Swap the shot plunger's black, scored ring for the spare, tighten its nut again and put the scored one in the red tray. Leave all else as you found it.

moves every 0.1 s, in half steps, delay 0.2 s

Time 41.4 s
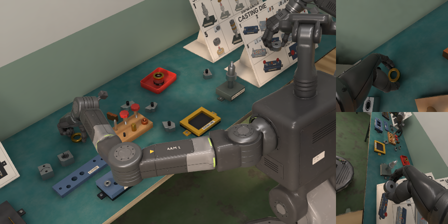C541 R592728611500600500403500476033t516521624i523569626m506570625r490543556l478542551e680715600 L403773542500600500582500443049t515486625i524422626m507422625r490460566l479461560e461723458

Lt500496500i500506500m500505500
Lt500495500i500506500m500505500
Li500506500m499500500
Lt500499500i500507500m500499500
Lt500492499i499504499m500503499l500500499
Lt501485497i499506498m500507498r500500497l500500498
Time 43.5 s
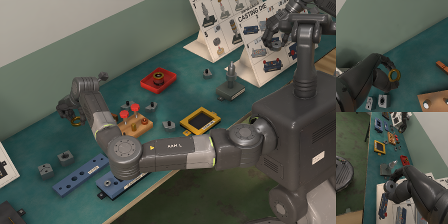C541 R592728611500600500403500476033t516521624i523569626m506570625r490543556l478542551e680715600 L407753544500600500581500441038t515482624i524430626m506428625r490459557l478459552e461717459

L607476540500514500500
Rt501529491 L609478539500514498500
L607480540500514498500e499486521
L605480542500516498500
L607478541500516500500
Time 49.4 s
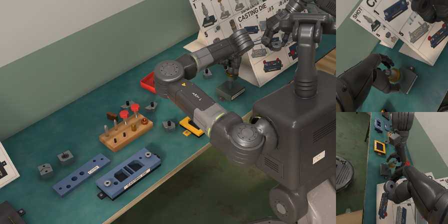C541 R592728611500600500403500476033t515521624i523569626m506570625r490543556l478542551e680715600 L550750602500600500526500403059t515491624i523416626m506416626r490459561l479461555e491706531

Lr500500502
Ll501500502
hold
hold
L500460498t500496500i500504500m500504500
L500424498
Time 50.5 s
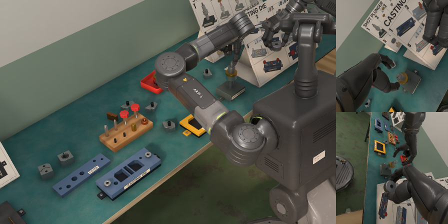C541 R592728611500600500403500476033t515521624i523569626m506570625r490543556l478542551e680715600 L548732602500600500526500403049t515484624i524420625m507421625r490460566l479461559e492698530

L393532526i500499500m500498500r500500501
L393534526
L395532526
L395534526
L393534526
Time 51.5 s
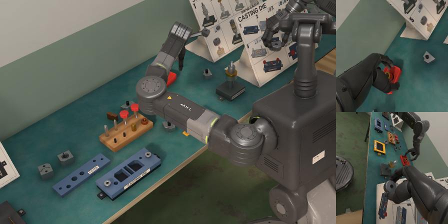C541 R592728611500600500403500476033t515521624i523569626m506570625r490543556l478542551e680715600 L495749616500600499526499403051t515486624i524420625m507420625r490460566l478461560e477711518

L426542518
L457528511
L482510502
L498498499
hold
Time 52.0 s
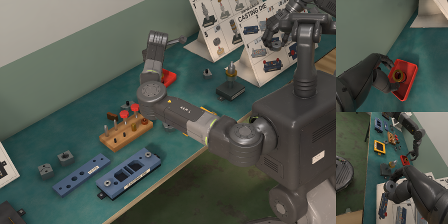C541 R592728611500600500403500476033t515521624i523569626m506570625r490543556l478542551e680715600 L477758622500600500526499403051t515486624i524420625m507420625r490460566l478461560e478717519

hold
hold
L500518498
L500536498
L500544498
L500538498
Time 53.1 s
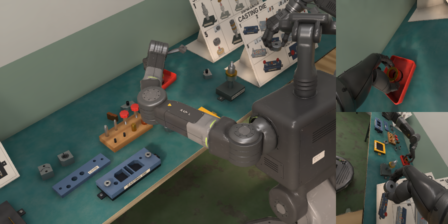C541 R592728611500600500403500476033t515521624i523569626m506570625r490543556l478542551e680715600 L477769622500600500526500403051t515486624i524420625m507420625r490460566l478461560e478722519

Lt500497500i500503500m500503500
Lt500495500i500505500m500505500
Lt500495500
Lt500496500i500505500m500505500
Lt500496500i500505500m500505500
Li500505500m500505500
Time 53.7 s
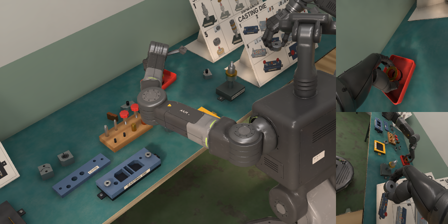C541 R592728611500600500403500476033t515521624i523569626m506570625r490543556l478542551e680715600 L477769622500600500526500403042t515482624i523425625m507425625r490460566l478461560e478723519

Lt500497500i500502500m500505500
Lt500498500m500501500
Lt501491499i500504499m500503499r500500498l500500498
Lt501484497i499507499m499506498r500500497l501500497
Lt501483496i499508498m499507497
Lt501482496i499510498m500509497r500500497l501499497
Lr500500497
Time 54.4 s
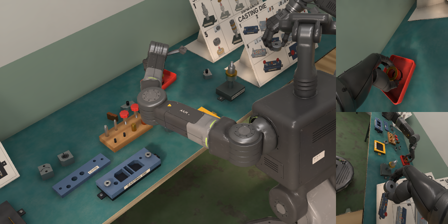C541 R592728611500600500403500476033t515521624i523569626m506570625r490543556l478542551e680715600 L477769622500600500526500403034t515478624i524428625m506429625r490460564l479461557e478723519

Ll500500498
Lr500500497l500500498
hold
L503478497r500499497l500499498
L507444496
L526422489
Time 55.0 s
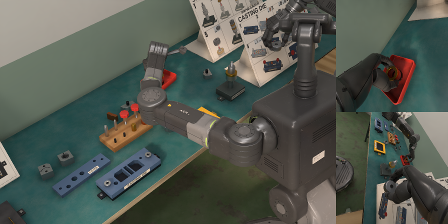C541 R592728611500600500403500476033t515521624i523569626m506570625r490543556l478542551e680715600 L477769622500600500526500403034t515478624i524429625m507430625r490460560l479460554e478723519

L557424480r500499498l500499498
L583436471
L596444470
L600448469t502483496r499499499
L603448468
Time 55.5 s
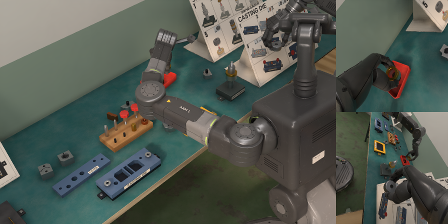C541 R592728611500600500403500476033t515521624i523569626m506570625r490543556l478542551e680715600 L487754619500600500526500403034t515478624i524429625m507430625r490458557l478458551e477715518

L603446466
L601448467
L600448469
L601446469
L601446467
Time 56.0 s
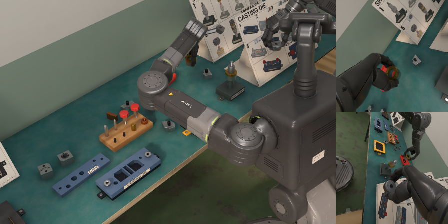C541 R592728611500600500403500476033t515521624i523569626m506570625r490543556l478542551e680715600 L513741611500600501526501404034t515478624i524429625m507430625r490458556l478458551e479706520

L603448466
L600452469
L592460471
L572488476
L541532484
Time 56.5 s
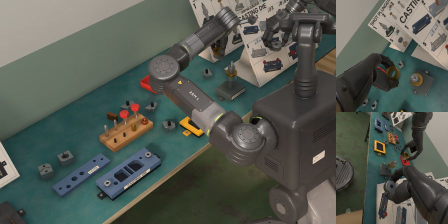C541 R592728611500600500403500476033t515521624i523569626m506570625r490543556l478542551e680715600 L539729604500600500526500403034t515478624i524429625m507430625r490458556l478458551e488696526

L513558493
L501552496
L499532496
L500514498
L500506498
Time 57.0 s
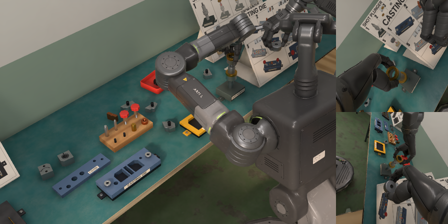C541 R592728611500600500403500476033t515521624i523569626m506570625r490543556l478542551e680715600 L549736601500600500526500403034t515478624i524429625m507430625r490458556l478458551e492698530

hold
L499498496
hold
hold
L497496497
L497498497
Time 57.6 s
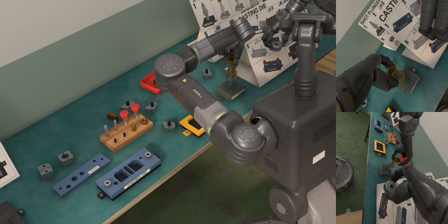C541 R592728611500600500403500476033t515521624i523569626m506570625r490543556l478542551e680715600 L550739601500600500526500403034t515478624i524429625m507430625r490458556l478458551e492699530

L497506497
L499516496
L499522496
L499524496
L499524496
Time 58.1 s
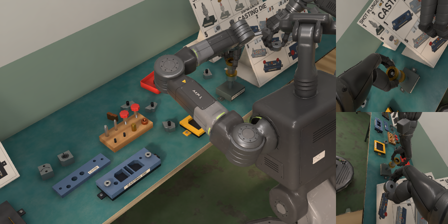C541 R592728611500600500403500476033t515521624i523569626m506570625r490543556l478542551e680715600 L549741601500600500526500403034t516478624i524429625m507430625r490458556l478458551e491700530

L499524496t501487497i499507498m500506498
L499514496t500496500i500502500m500502500
Lt500501500i500499500m500499500
Lt500501500i500499500m500499500
Lt500502500i500498500m500498500
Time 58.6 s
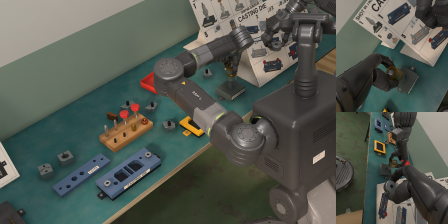C541 R592728611500600500403500476033t515521624i523569626m506570625r490543556l478542551e680715600 L549746601500600500526500403035t516479624i524428625m507429625r490458556l478458551e490703530

Lt500502500i500498500m500498500
Lt500506500i500494500m500494500r500501501l500501501
Lt500509500i499490500m500490500r500503503
Lr500502506l501502505
Lt499505500l501501504
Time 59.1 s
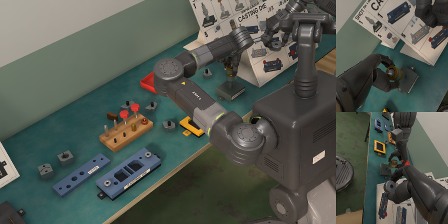C541 R592728611500600500403500476033t515521624i523569626m506570625r490543556l478542551e680715600 L549747601500600500526500403045t516484624i525423626m507424625r490458556l478459551e490703530

L500498498i500499500m499498500l501502504
Lr500500502l501501503
Lr500500502
Lr500500502l500500502
Lr500500502
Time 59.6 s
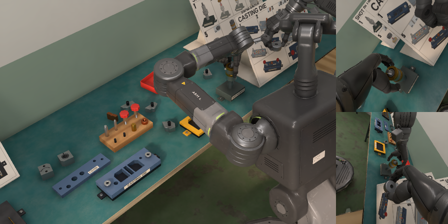C541 R592728611500600500403500476033t515521624i523569626m506570625r490543556l478542551e680715600 L549747601500600500526500403058t515490625i524417626m506417625r490460563l479461557e490703530

Lr500500502l500500501
Lr500500502l500500501
hold
L499478496t500497500i500501500m500501500
L499442496t501492500i500503500m500503500r500500499l501499499
R475498492500494500500 L495420487t500498500i500501500m500501500r500499500l501499500
R436500483500486500500 L485426471500498500500t500501500r501500500
R399504476500478500500 L468448446500494500500r500500501l500500501
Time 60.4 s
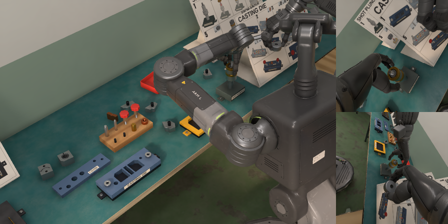C541 R592728611500600500403500476033t515521624i523569626m506570625r490543556l478542551e680715600 L549742601500600500526500403055t515488625i524418626m506418625r490460566l478461559e491701530

R386504473502474500500e400492547 L452470421500492500500
R388504472502474500500e397490540 L443486403500490500500
R392502471502474501500e395492532 L441490395500490500500
R399508474500476502500e399502525 L443492395498490500500
R410512477500478502500e407502517 L442492397498490500500
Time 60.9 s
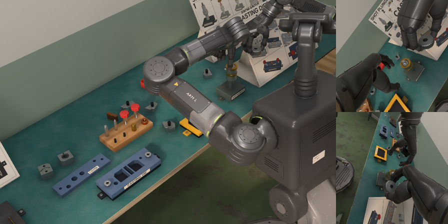C541 R569730606501600500409501459033t515521624i523569626m506570625r490543556l478542551e659714610 L540731586500600501531501405055t515488625i524418626m506418625r490460566l479461560e482695519

R434514483500484500500e432504509 L442494397498488500500
R465508490 L441494395498490500500
R488500495500498502500 L443494397498490500500
L444494399498490500500
L456494422498492500500
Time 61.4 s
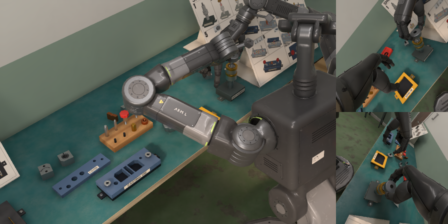C541 R550733601501600500417501444033t515521624i523569626m506570625r490543556l478542551e639714614 L525729561500600501540501408055t515488625i524418626m506418625r490460566l479461560e469695496

L475496457
L492498485
hold
L502498500
hold
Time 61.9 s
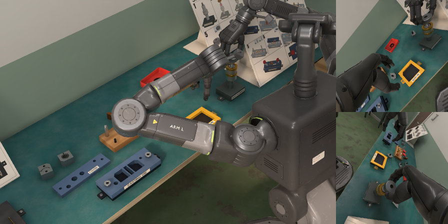C541 R549733601500600500417500444033t515521624i523569626m506570625r490543556l478542551e639714614 L516728545500600500544500410055t515488625i524418626m506418625r490460566l479461560e464698479

hold
hold
hold
R502496500 L502498500
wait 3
R501500498
R501504496
R501510496
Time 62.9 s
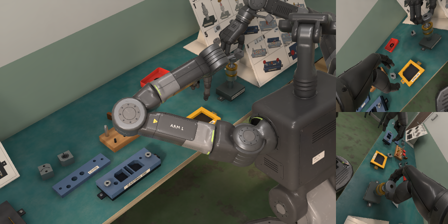C541 R550733601500600500417500444033t515521624i523569626m506570625r490543556l478542551e639714614 L516728545500600500544500410055t515488625i524418626m506418625r490460566l479461560e464698479

R501514496
R501510498
hold
hold
R502504500
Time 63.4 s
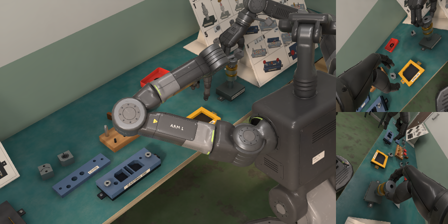C541 R549736601500600500417500444033t515521624i523569626m506570625r490543556l478542551e639716614 L516728545500600500544500410055t515488625i524418626m506418625r490460566l479461560e464698479

R502510500500506500500
R502508500500544500500
R502500501500584500500
R502500501500606500500e548470492
R502502500500610500500
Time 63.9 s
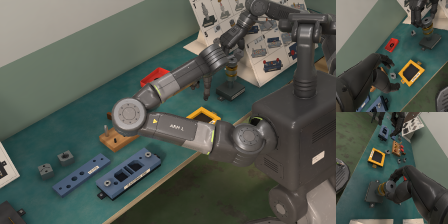C541 R549737601500600500408500461033t515521624i523569625m506570625r490543556l478542551e642716614 L516728545500600500544500410055t515488625i524418626m506418625r490460566l479461560e464698479

R504502499500610500500
R504500499500608500500
R504500499500610500500t503528492m500485494e451456500
R504500499500614498500
R503500497502592500500
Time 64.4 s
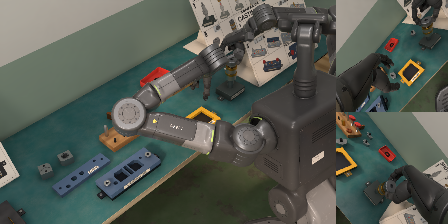C541 R549737601500600500415500552033t514521624i523569626m506570625r490543556l478542551e645708613 L516728545500600500544500410055t515488625i524418626m506418625r490460566l479461560e464698479

R503500497502550500500
L504498499
hold
hold
R499502504t503521495i499488497m500488496
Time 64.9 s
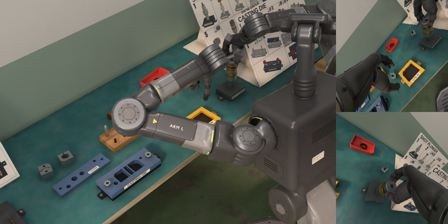C541 R549737601499600500452500587033t514521624i523569626m506570625r490543556l478542551e633701613 L516728545500600500544500410055t515488625i524418626m506418625r490460566l479461560e464698479

R495502512t501507499i499496499m500496499
R479500514500494498500t500501500i500501500m500501500
R463502515502488500500t500501499i500503500m500503500
R457502519502484500500t501504500i500505501m500505501e482502500
R463502524500484500500t502508499i500504500m500504500e490502500
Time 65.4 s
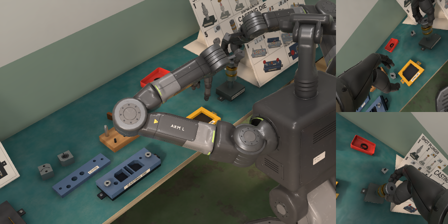C541 R547737602500600500449501586041t512512625i523568625m506569624r490543556l478542551e632701613 L517728544499600500544500410055t515488625i524418626m506418625r490460566l479461560e464698479

R473500533500484502500t500509499i500507500m500506500r500499501l500499501e502506501
R487502538500482502500t497510499i500508500m500507500r500499502
R507500537502482500500t493509499r500498506l501498505
R523500534502482500500t490508500r500499504l501499503
R536500520500482500500t488503500r500499507l501499506
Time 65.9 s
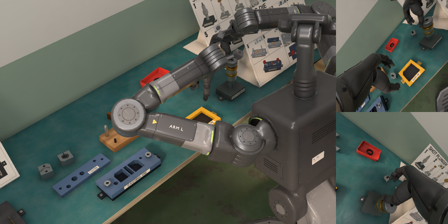C541 R539738608500600499437500578050t523513624i523578626m506578625r490542557l478541552e630702613 L516729545500600500544500410055t515488625i524418626m506418625r490460566l479461560e464698479

R542502502500482500500t488497501
R537502483500480500500t492491501l500499504
R530502470500480500500t496488501r500500502
R515500461500482500500t501488501
R502498458500482500500t504490501
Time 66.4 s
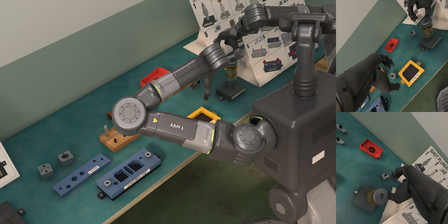C541 R547738611500600500426500568042t508522623i523579626m506580625r490541565l478539559e639705613 L517728545500600500544500410055t515488625i524418626m506418625r490460566l479461560e464698479

R486498460500482500500t506494501l501500500
R475498465500482500500t508498501
R467498475500484500500t509502501
R462498489500484500500t510506500e471494501
R462500503500484500500t508511500
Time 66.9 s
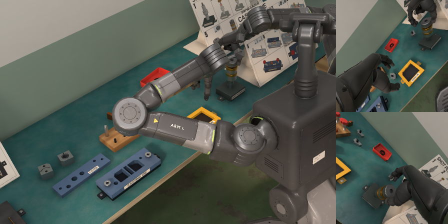C541 R545738602500600500416500555060t509505624i523579626m506580625r490540566l479539559e640706613 L517728545500600500544500410055t515488625i524418626m506418625r490460566l479461560e464698479

R467498516500484502500t504514500
R479498530500484502500t499515500
R493498537500482502500t495513499
R511500534500482500500t493509499
R528500528500482500500t491502500
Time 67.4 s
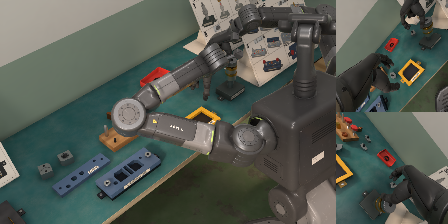C541 R537738604500600500410500543049t526516624i523579626m506580625r490540566l479539559e634706614 L516728544500600500544500410055t515488625i524418626m506418625r490460566l479461560e464698479

R539500515500482500500t489496501
R543502500500482500500t488490501
R541504482500482500500t491484502
R534504469500482500500t497481502
R517502459500482500500t502482502
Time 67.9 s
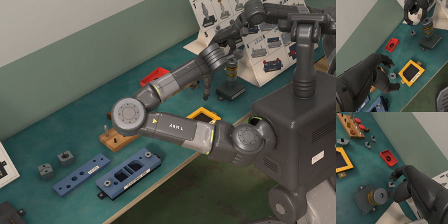C541 R543738608500600500404500529035t510529622i523579626m506580625r490540566l479539559e641709614 L516729545500600500544500410055t515488625i524418626m506418625r490460566l479461560e464698479

R502498456500482500500t507488501
R486498458500482500500t509494501
R475500467500484500500t509500500
R468500479500484500500t506505500
R465498492500484500500t505510500e466496502
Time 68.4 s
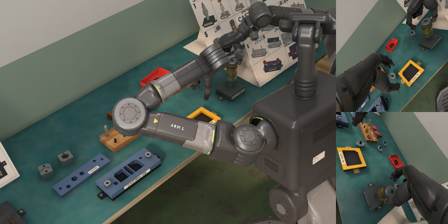C541 R545738599500600500401500513061t511503624i523579626m506580625r490540566l479539559e643710614 L517728545500600500544500410055t515488625i524418626m506418625r490460566l479461560e464698479

R465498507500484500500t501513500
R470498520500484500500t497514500
R485498531500482500500t494514500
R499500539500482502500t492510500
R519502536500482502500t489503500
